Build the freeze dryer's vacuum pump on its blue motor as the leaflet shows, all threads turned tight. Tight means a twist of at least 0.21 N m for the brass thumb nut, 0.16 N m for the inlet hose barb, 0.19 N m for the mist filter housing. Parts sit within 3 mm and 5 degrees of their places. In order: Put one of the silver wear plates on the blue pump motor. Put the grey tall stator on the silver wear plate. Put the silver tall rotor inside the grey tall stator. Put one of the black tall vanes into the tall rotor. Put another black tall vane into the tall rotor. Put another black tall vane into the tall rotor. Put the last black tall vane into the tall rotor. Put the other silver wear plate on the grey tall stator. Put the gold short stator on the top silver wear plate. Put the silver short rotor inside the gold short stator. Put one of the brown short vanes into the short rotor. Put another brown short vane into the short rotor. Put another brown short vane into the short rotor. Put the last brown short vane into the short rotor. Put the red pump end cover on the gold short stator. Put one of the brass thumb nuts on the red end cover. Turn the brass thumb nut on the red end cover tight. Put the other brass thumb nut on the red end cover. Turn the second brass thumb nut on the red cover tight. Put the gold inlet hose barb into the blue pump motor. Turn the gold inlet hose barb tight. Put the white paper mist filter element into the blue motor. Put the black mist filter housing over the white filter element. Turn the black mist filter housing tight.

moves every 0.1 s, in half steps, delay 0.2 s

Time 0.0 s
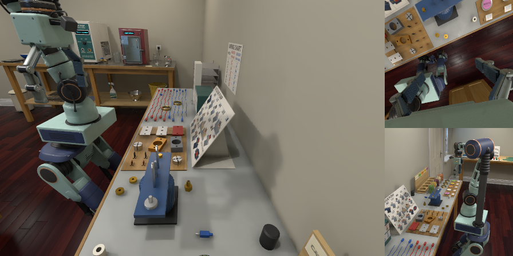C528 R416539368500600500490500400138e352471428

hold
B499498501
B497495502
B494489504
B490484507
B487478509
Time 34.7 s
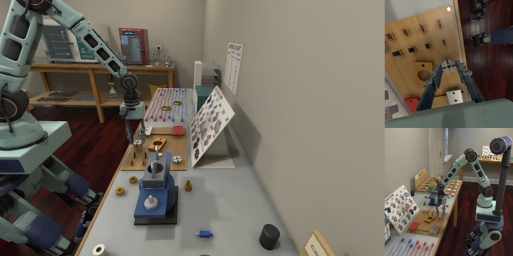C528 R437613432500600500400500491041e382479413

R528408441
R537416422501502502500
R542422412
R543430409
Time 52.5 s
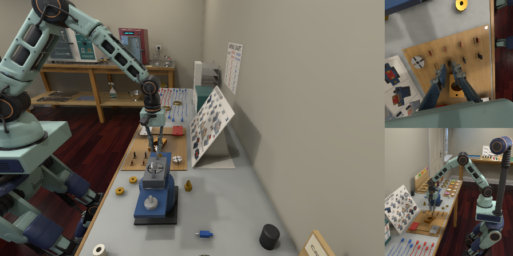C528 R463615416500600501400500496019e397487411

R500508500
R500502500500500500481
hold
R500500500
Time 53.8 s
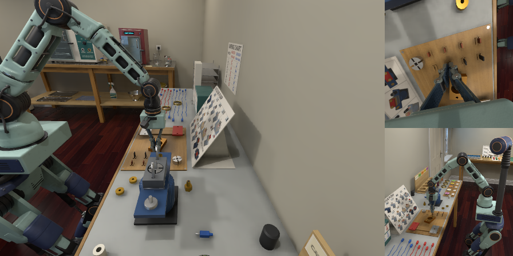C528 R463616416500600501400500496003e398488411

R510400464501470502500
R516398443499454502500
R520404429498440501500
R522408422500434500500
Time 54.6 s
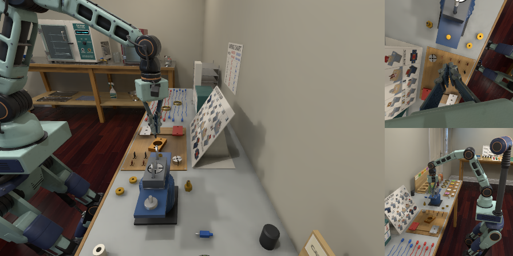C528 R469577395500600501420500439003e387478397

R529450397500428500500
R532466392498432501500
R531482396498438501500
R527502412500448500500
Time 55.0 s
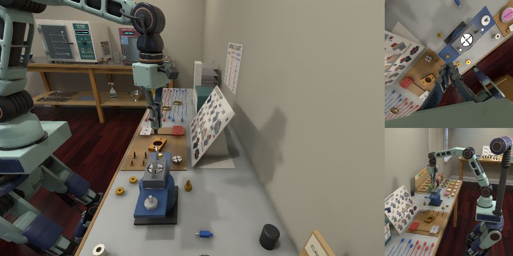C528 R475562375500600501462501407003e390480388

R522518435500462500500
R512536463498478499500
R505552484498490499500
R501560496
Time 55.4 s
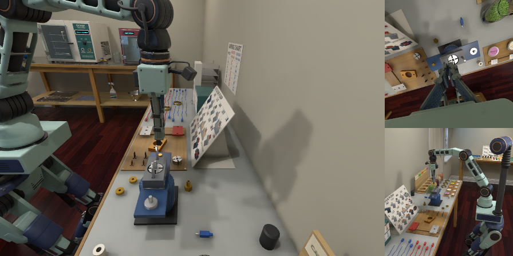C528 R481562356498600501500501400003e398486379

R500558500
R498544501
R500526500
R500512500
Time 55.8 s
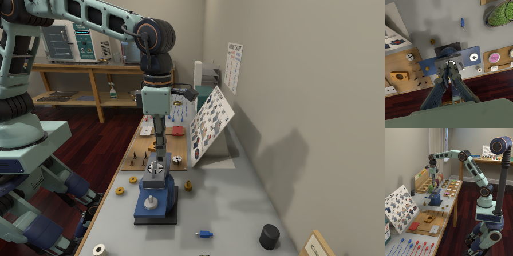C528 R482574354499600500505500400003e400488378

R500504500
hold
hold
R500502500
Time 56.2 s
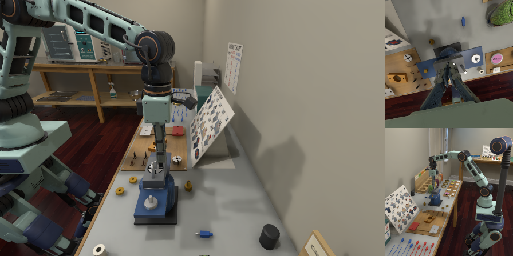C528 R482577354499600500505500400003e400488378

R498506501
R499510502
R501510502
R500510500
R499512498
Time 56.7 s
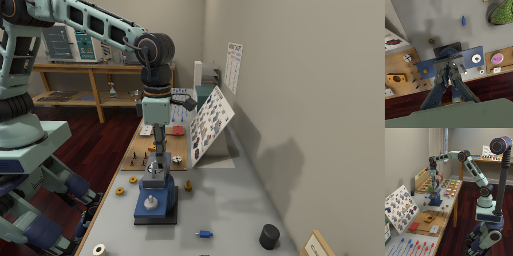C528 R481579354499600500505500400003e400488378

R500512500
R500512500
R498512501
R498512501
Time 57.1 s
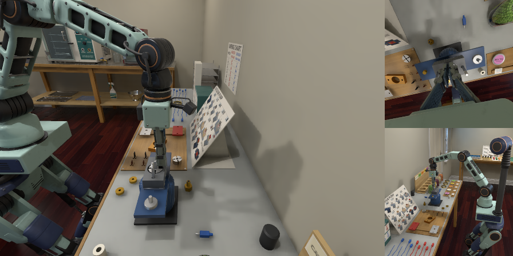C528 R481581354499600500505500400003e401488378

R500510500
R500510500
R500508500
hold
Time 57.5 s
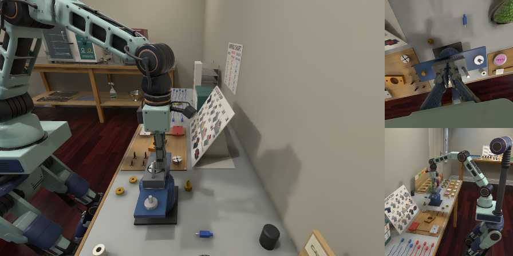C528 R481584354499600500505500400003e401489378

hold
hold
R500500500500500500510
R500500500500500500507
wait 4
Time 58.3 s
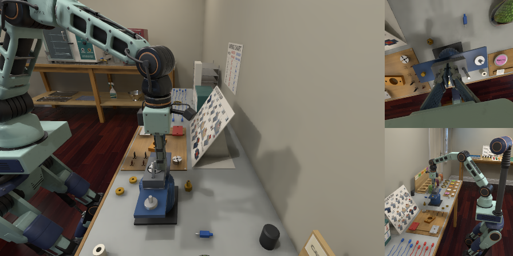C528 R481585354499600500505500400003e401489378

hold
hold
R500494500
R500482500
R500458500
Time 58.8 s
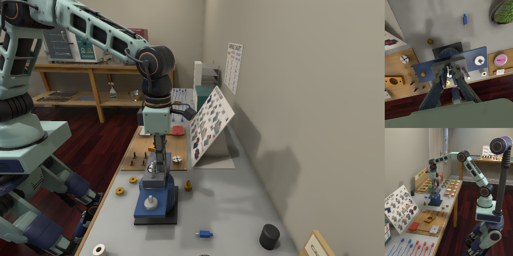C528 R481584354499600500505500400013e401489378

R500434500
R497422505500504500500
R493430517500510500500
R485454540500522500500
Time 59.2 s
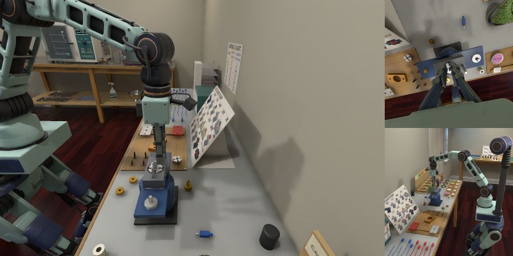C528 R481576354499600500505500400013e399487378

R477480568500538500500
R466500592500552500500
R460514607500562500500
R456526608502568499500
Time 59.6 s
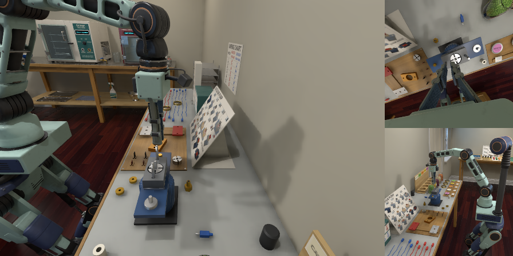C528 R478565362500600500487500401013e394483383

R455540606502570501500
R455556598502570501506
R456568589501568502500
R455578585501568502500
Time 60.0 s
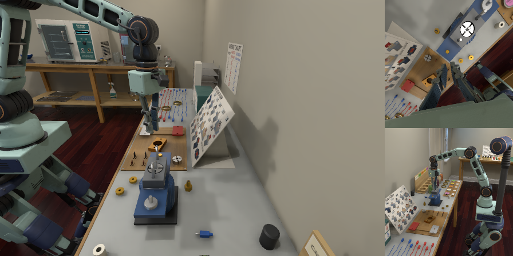C528 R468571385500600500441500419013e384477393

R458582580502568499500
R458584576502564499500
R462580568502558499500
R471578555500546500500
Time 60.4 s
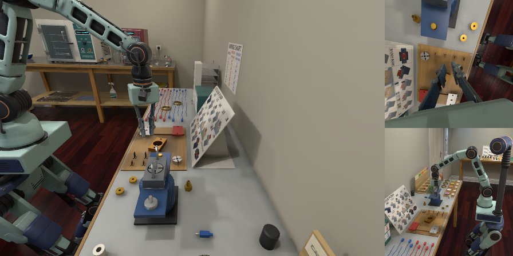C528 R458588404499600500409500459019e382476400

R481572533500530500500
R491556517502516499500
R496536507502506499500
R499520502
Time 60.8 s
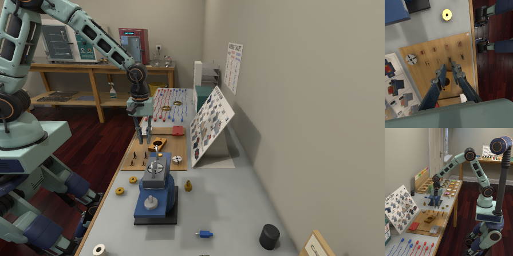C528 R451605416499600500400499492019e385479407

R500508500
hold
hold
hold
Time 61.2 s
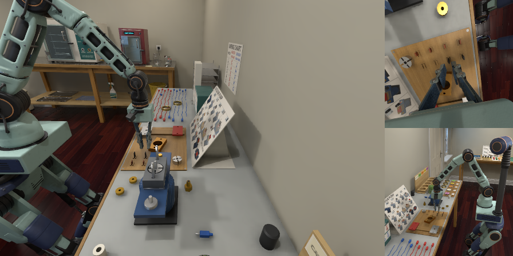C528 R451611417500600501400500495019e388480408

R500508500
R500516500
R500526500
R500530500
R500526500
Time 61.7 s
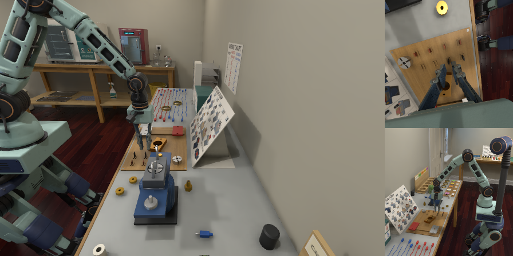C528 R451612417500600501400500495019e389481409

R500516500
R500508500
R500502500500500500481
hold
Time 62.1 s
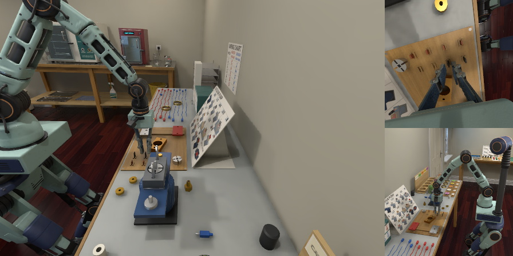C528 R451618417499600501400500495019e392483410

hold
hold
hold
hold
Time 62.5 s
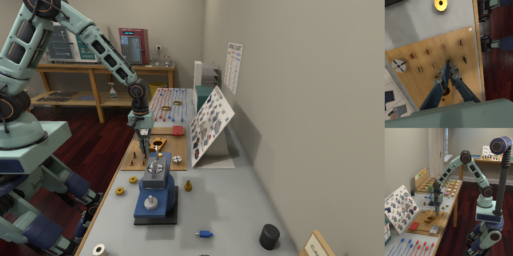C528 R451618417499600501400499495003e392483410

R500498500
R500490500
R500478500
R500458500
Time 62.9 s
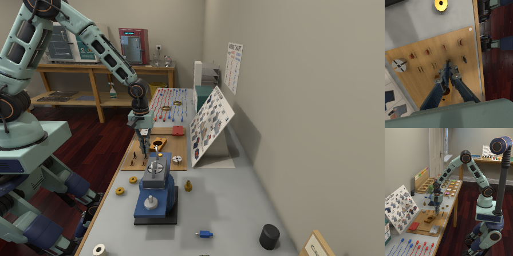C528 R451618417499600501400499495003e392483410

R503436495498496501500
R506416479498484501500
R511402461501470502500
R517400440501452502500
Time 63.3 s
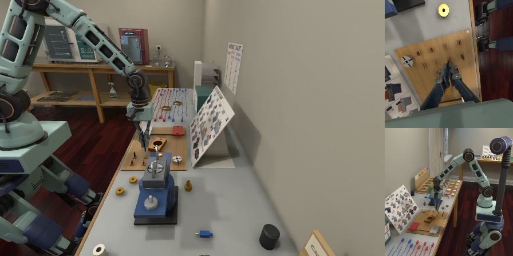C528 R451607416500600500400500492003e387480408

R523406426501440502500
R525410419501436502500
R527410416498434501500
R526418415498432501500
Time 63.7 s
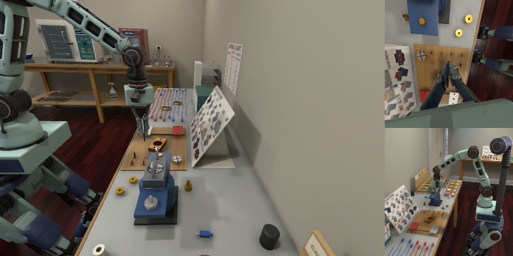C528 R455585402500600501410500456003e379474400

R529422410498430501500
R532434400500430500500
R534448393500430500500
R536466393498432501500
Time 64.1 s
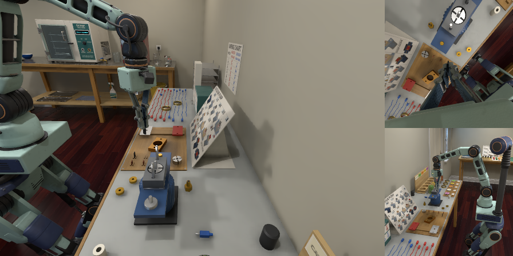C528 R462567383500600500444500417003e377474393

R535482395498436501500
R529500411498448501500
R524516434499464498500
R515536460499478498500
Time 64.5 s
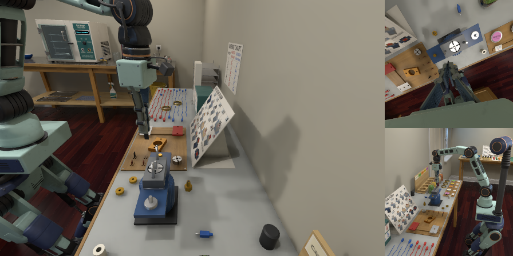C528 R469560361499600501490501401003e385477385

R505552484498490499500
R501562496
R500558500
R500544500500500500500
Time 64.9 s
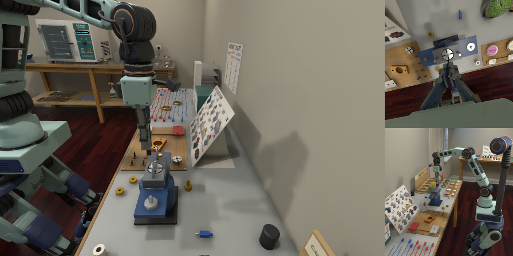C528 R472569353499600500504500400003e391481381

R500528500
R500514500
hold
hold
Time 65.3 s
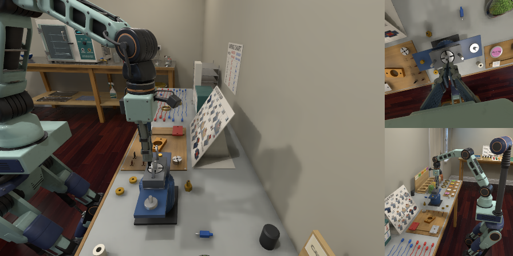C528 R472577353499600500505500400003e393482380

hold
R500502500
R498506501
R498510501
R500510500
R500512500
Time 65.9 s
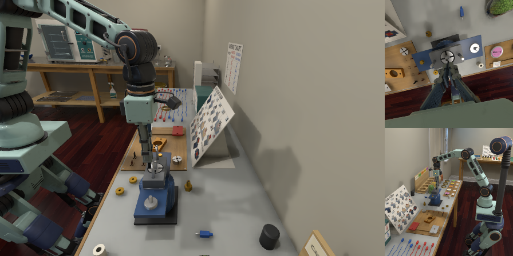C528 R472578353499600500504500400003e393482380

R500512500
R500512500
R500510500
R500510500
